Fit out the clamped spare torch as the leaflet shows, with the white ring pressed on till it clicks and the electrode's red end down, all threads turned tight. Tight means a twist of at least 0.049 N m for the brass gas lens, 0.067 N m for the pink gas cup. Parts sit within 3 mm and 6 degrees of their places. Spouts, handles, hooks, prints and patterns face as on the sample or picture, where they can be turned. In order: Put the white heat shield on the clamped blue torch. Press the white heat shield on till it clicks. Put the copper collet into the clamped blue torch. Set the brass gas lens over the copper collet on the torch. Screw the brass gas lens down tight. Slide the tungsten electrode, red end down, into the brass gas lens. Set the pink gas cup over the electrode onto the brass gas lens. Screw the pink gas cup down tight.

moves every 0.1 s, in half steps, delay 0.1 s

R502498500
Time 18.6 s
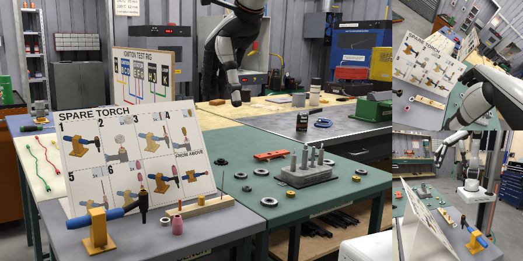C515 R512533467501600500464501593136t521485675i530648677m506649678r482650673l460647646e631476423

B499505500
B496518500
B494532500
B493538500
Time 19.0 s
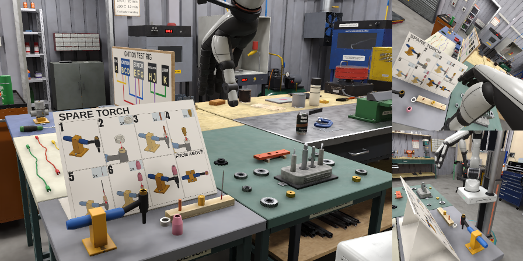C515 R508533464500600499464501593136t521485675i530648677m506649678r482650673l460647646e628476421

B494532500
B496518500
hold
hold
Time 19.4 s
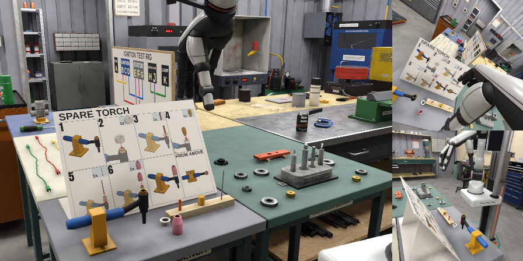C515 R497533457502600500464501593136t521484675i530648677m506649678r482650673l460647646e617476414

hold
hold
hold
hold
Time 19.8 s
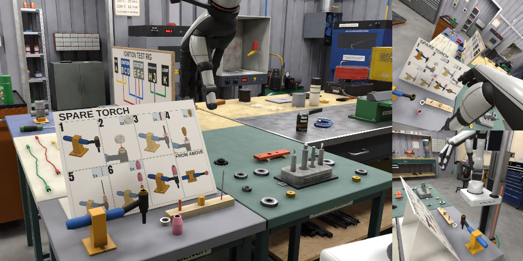C515 R498533458501600500464501593136t521484675i530648677m506649678r482650673l460647646e617476414

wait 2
Ri501500500r500495501
Ri502500500m501500500r500467498l501482507
Ri503500500m502500500r502420471l506440504
Rm503500500r503418436l510413471
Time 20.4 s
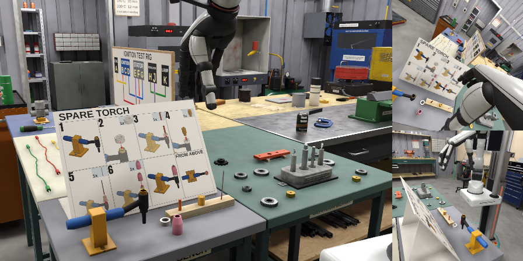C515 R498533458501600500464501593136t521485675i531648677m506649678r482638674l460642648e617476414

Rr502451429l507434437
Rr502489454l503474440
Rr501500483
Ri501500500r500501496l501500494
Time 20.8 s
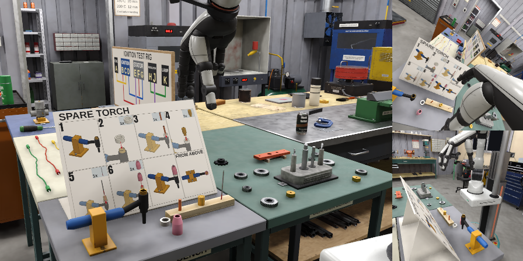C515 R498533458501600500464501593136t521484675i533648677m509649678r485557599l469554595e617476414

R500504500500498500500t500504501i501493501m500496500r500500498l501500497
R496520500500490500500t500509501i500488501m500491500
R492542501500482500500t500511501i500486500m500488500
R486568501500470502500t500513500i500489500m500488500
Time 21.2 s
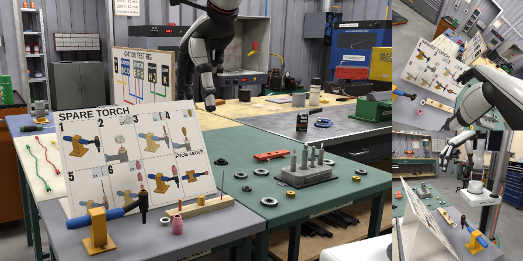C515 R497535458501600500461501592132t522489676i534640678m509645678r486557594l470555586e617476414

R478590500500460502500t500512500i500488500m500488500
R474606500500454502500t500512500i500487500m500488500
R472616500500450502500t500513500i500488500m500488500
R474618500500450504500t500512500i500488500m500488500
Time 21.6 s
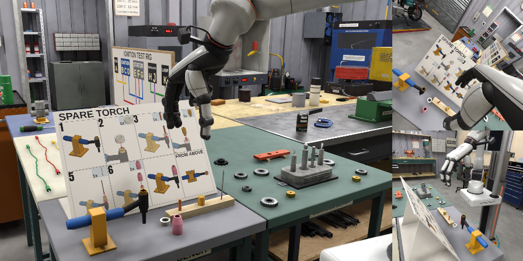C515 R492554458502600500436501577100t522505677i533624678m509628678r486557594l470555585e617476414

R474616500498450504500t500511500i500488500m500488500
R476604502498454506500t500510500i500488500m500488500
R478594502500460506500t500510500i500488500m500488500
R482584503500464504500t500509500i500488500m500488500
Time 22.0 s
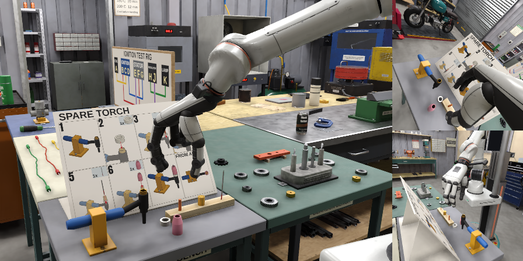C515 R486579458502600499412502548069t522520677i534608678m509613678r486557594l470555585e609476417

R484570503500470504500t500509500i500489500m500488500
R488560503500476504500t500510500i500495500m500489500
R490552501500478504500t500510500i500497500m500495500
R492536501500484502500t500500499i500498500
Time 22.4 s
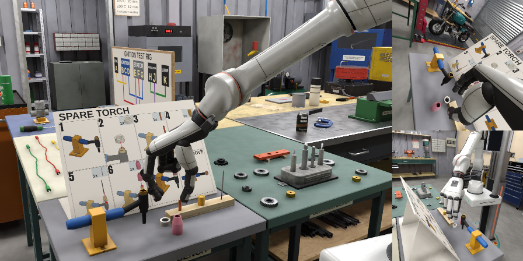C515 R482595458501600500403501525043t522531677i534594678m509597678r486557594l470555585e598478422

R496522502500490502500t500509498i499493499m500494498r500500498l500501497
R500510500t500502500i500500499m500498500r500500501l500500499
R502504498i500502500r500500501
R502500498500500502500t500501500i500501500m500499500r500500501
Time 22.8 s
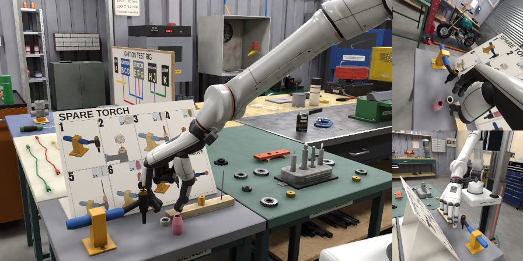C515 R480601458500600500401500516030t522540675i533590677m509592677r486557593l470556583e594480424

Rt501513497i499493499m500493498r500501496l501501498
Rt500499500i500501500m500501500r499500500l501500500
Rt499497501r500500501
Rt499494502i501505501
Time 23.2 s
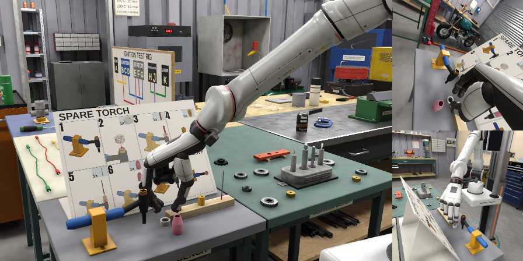C515 R480601458500600500401500516022t522545675i533589677m509589677r486557592l470556583e594480424

Rl500500501
R504496500
hold
hold
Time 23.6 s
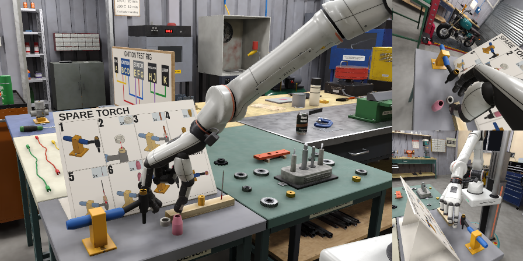C515 R480601458500600500401500516033t521539677i534594678m509594678r486557594l470555585e594480424

hold
R498512496
R496524494
R496530496
R498528498
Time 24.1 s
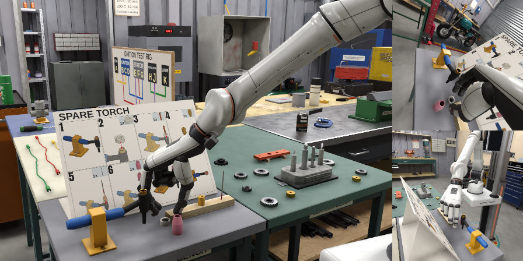C515 R480604457500600500401500516033t521539677i534594678m509594678r486557594l470555585e592480425

R500522500500500500500
R502516500
R502508500
R502506498
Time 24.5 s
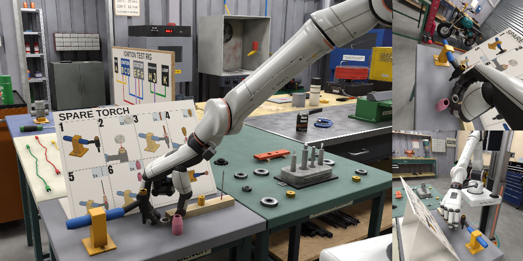C515 R479609457500600500401500516033t521539677i534594678m509594678r486557594l470555585e589482426

hold
hold
R502504498t500503500i500497500m500498500
R502500498t500505500i500495500m500496500
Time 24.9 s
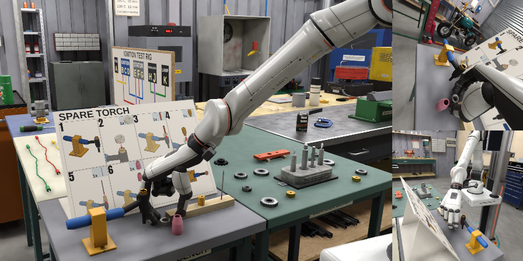C515 R479610457500600500401500516033t521539676i534594678m509594678r486557594l470555585e589482426

Ri500495500m500495500
R500500498t500505500i500495500m500495500
Rt500505500i500495500m500495500
Rt500506500i500495500m500495500
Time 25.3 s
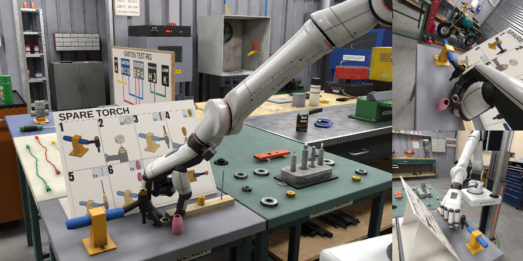C515 R479609457500600500401500516025t521542677i534588678m509588678r486557594l470555585e589482426

Rt500507500i500495500m500495500
Rt500504499i500495500m500495500
R500496500t501506498i499499499m500499499
R502486500t501510497i499498498m500498498r500500497l500501497
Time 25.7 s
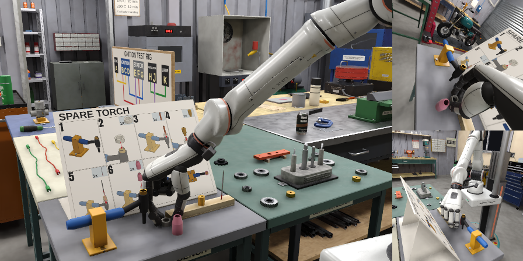C515 R479609457500600500401500516018t521544678i534583679m509584679r486557594l470555585e589482426

R502466498t501513496i499496498m500497497r500500496l501501496
R502444498t501511497m500495498r500500496
R500420498r500500496l501501496
R498406496i499494498r500500496
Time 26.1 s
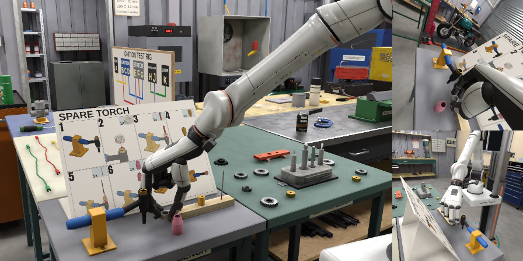C515 R479603457500600500401500516016t521547676i534584678m509585678r486557590l470556581e593480424

R489400489r500501496l501501497
R478408478r500501496l500501497
R464426467
R457450461r499501496l500501497
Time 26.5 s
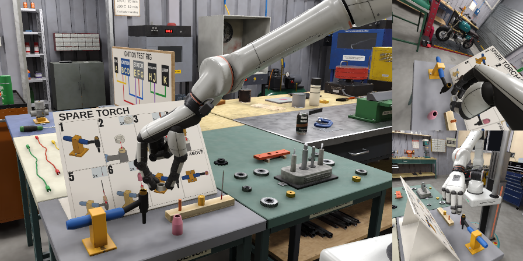C515 R476582454500600500401500516016t521546676i534584678m509585678r486558585l470558577e600478421

R464472467
R478482478r500501497l500501497
R491490489
Rr500502498
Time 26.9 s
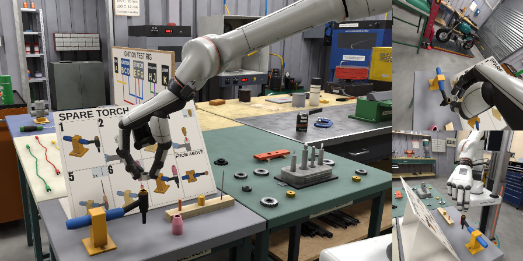C515 R468575448500600500401500516016t521546676i534584678m509585678r486559581l469559574e597479420

hold
hold
R502512500
R500526500
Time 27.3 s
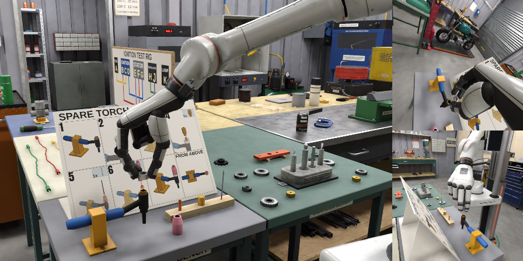C515 R468574447500600500401500516016t521546676i534584678m509585678r486560580l469559572e597479420

R500532500
R502528500
R502522498
R502516500
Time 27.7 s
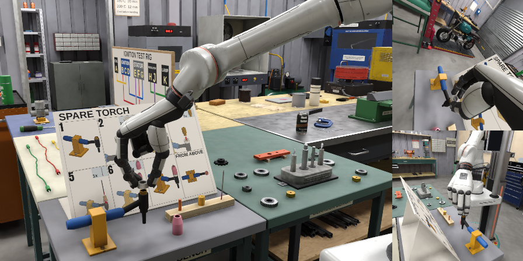C515 R468581447500600500401500516016t521546676i534584678m509585678r486560580l469559572e595479421

R502512500
R502508500
hold
hold
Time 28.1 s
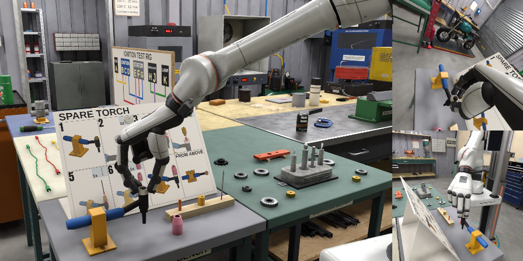C515 R467584447500600500401500516016t521546677i534584678m509584678r486560580l469559572e594480421

Rt500505499i499497499m500497499
R504498500t501500500i500500501m500499500
Rt500499500i500501500m500501500
Rt500499500i500502500m500502500
R504494498t500498500m500503500
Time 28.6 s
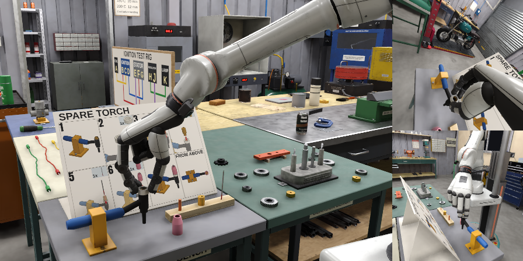C515 R468584447500600500401500516019t521545677i534585678m509585678r486560580l469559572e594479421

R504486498i500502500
R502482500m500502500
R500482500t500500499i500502500r500499501l500499501
R500488500t500501500m500501500r500500505l501498505
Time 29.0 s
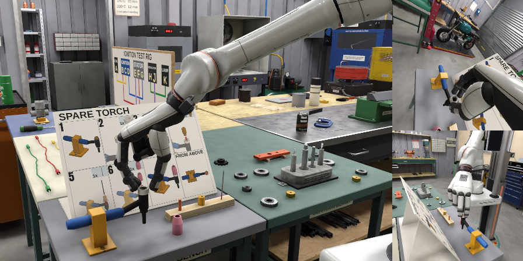C515 R468582447500600500401500516023t521543677i534587678m509588678r486560580l469559572e595479421

Rr500498505l500498504
Ri500501500r500498510l501498507
Rr500498507l500499505
Rt500503500i500497500m500497500r500499508l501499507
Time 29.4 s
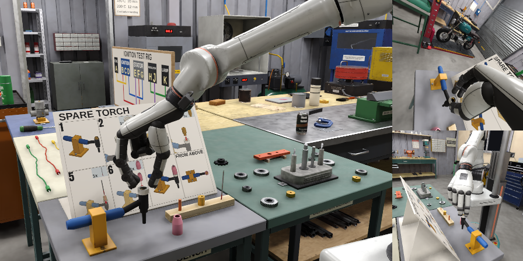C515 R468580447500600500401500516024t521544677i534588678m509589678r486558586l469557578e595479421

Rt500506500i500495500m500495500
Ri500494500m500495500
Rt500505500i500494500m500495500
Rt500505500i500494500m500495500
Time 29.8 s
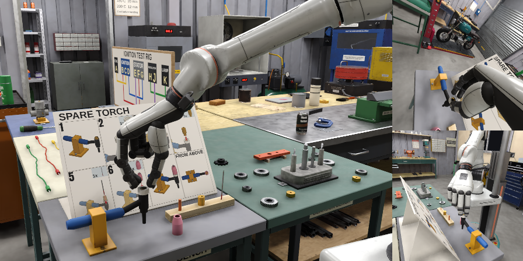C515 R468580447500600500401500516014t521549677i534584678m509584678r486557594l470556584e595479421

Rt500505500i499494500m500495500
Rt500505500i499494500m500494500
Rt500505500i500495500m500494500
R502500500t500505500
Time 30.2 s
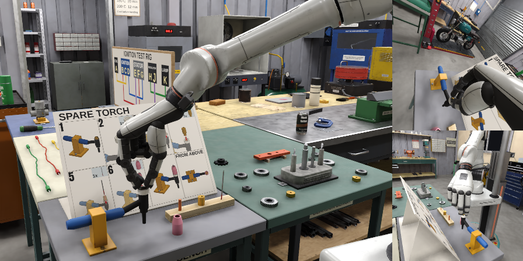C515 R468580447500600500401500516002t522554677i533577679m509578678r486557594l470556585e595479421

R502504500t500508497i499495498m499496498r500500498l500500499
R502510500t501517494i498491497m499492496r500500496l500500497
R504514500t502524490i497487495m499488494r500500496l501500496
R504522500t502519493i497489496m500492496r500500496l501501496
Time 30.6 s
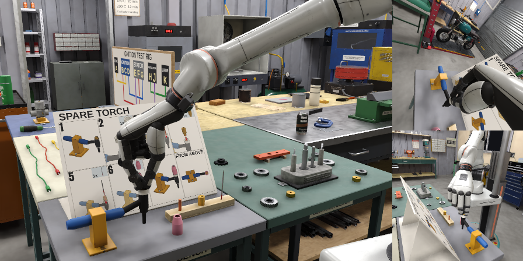C515 R467581447500600500401500516000t521559676i534573678m508572677r486557592l470556583e595479421

R502530500t502514495i498492497m500496498r500500496l501501496
R502538500t501512496i498494498m499497499r500501496
R502542502t502514496i498493498l500501498
R502544502t502515495i498493497m500496498r499502498
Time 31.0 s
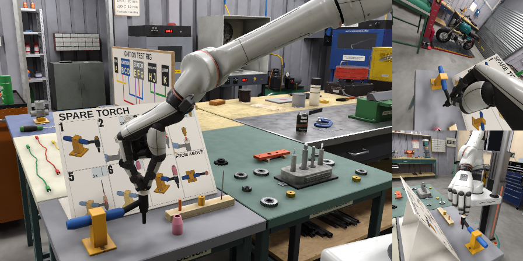C515 R468581447499600500401499516000t521559676i534571678m509570676r486557587l470557578e594479421

Rt502516495m500496498
Rt502517494i497493497m500495498
R502546500t502518494i497492497r500501499l500500499
Rt502518493m499494497
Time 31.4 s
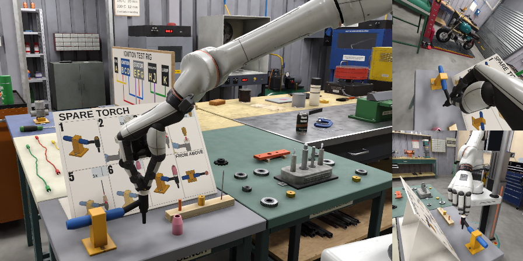C515 R468581447500600500401500517000t521559676i534572678m509570676r486559585l470558577e594479421

R502542502m499495497
R502532502t502511496i499497498m500501499r500499501l501499501
R504518502t501496499i500510501m501511501r500499503l501498505
R504506502t500485501i502516501m501518502l500499505
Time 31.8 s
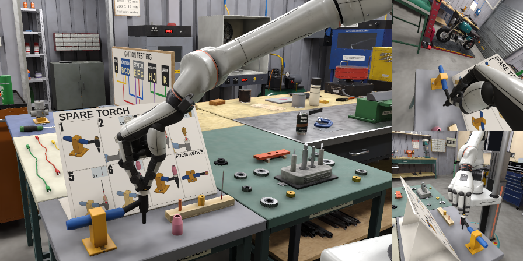C515 R468581447500600500401500516000t521560676i534573678m508572676r486559585l470557577e594479421

R502498502t500482501i500514500r500500503l500500504
R502494502t500484502i500514500m500513502r500500503l500500503
Rt500494500i499505499m500510502r500500503
R504494500t500499500i499501500m500503500r500500503l501500502
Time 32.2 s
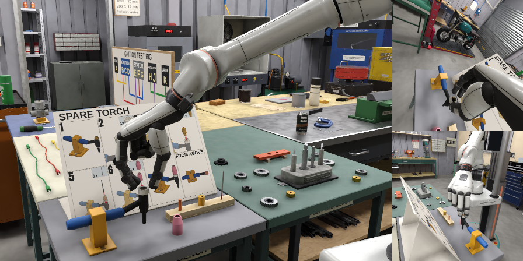C515 R468581447500600500401500516027t521542677i534591678m509590678r486558590l469556583e595479421

Rt500501500m500499500r500500503l501500502
R502500500i500499500m500497500r500499502
R502504500t500501500r500499502
R502510500
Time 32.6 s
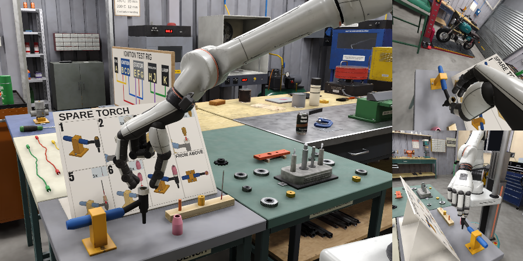C515 R468581447500600500401500516026t521542677i534590678m509590678r486558593l470556585e595479421

R502514500
R502514500
R502512500
R502506500
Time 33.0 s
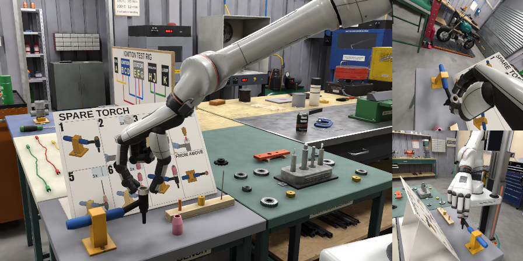C515 R468584447500600500401500516026t521543676i534590678m509590678r486557594l470556585e594479421

hold
hold
R502500500t500505500i500496500m500495500
hold
Rt500504500i500496500m500495500
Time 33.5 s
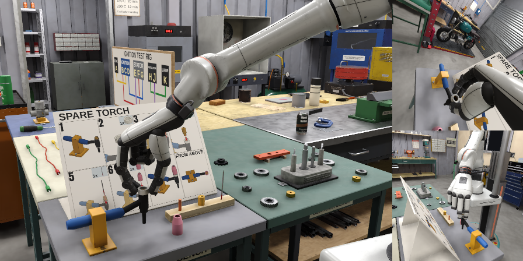C515 R468585447500600500401500516021t521545677i534588678m509587678r486557594l470556585e593480421

Rt500499500i500495500m500500499
Rt500504499i499499500m500498499r500500499l500500499
Rt501510497i499498499m500496498r500500496l500500496
R502496498l501500496
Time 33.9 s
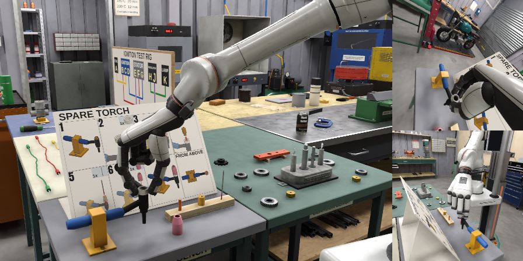C515 R468585447500600500401500516019t521546677i534586678m509586678r486557593l470556584e593480421

R502492498t501508498i500497499r500500496l501501496
Ri499496498m500495498r500500496l501501496
R502496500t500508498r500500496
Ri499496499r500501496l500501497
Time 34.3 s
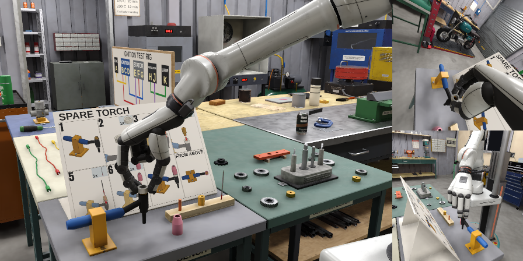C515 R468584447500600500401500516017t522547676i533586678m509585678r486557587l470557579e594479421

Rr499501496l500501497
Rt501509497r499501496l500501497
R502494500r499501496l500501497
R502488500i500495499l500501497
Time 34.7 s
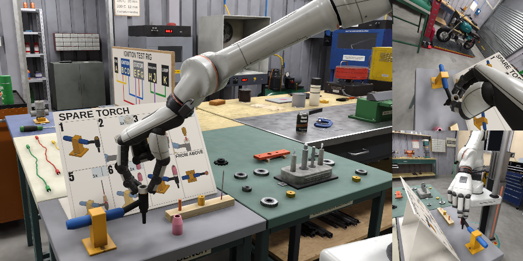C515 R468584447500600500401500516017t522547676i533586678m509585678r486558582l469558575e594479421

R502482500t500510498m499494498r500502498
R502478500i499495498
R504482500r500502499
R504488500
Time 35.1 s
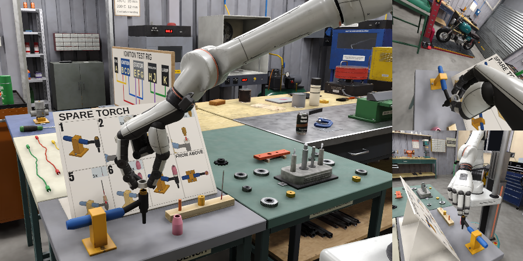C515 R468580447500600500401500516017t521547676i534585678m509585678r486560580l469559573e595479421

R502494500t501511497
hold
hold
R502506500t501512497i499495499
R502514500
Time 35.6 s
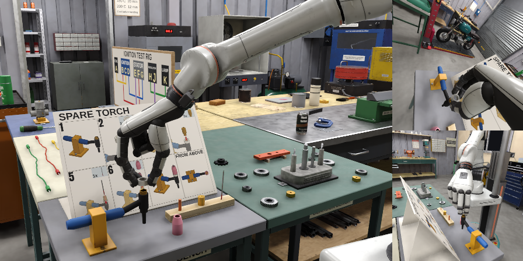C515 R468579447500600500401500516017t521547676i533586678m509585678r486560580l469559572e595479420

R502518500
R504516500
R504514500
R502508500
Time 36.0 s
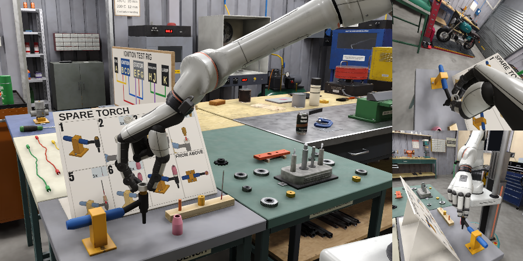C515 R468583447500600500401500516016t522548676i533586678m509585678r486560580l469559572e594479421

R502506500
R502504500
hold
Rt500511497
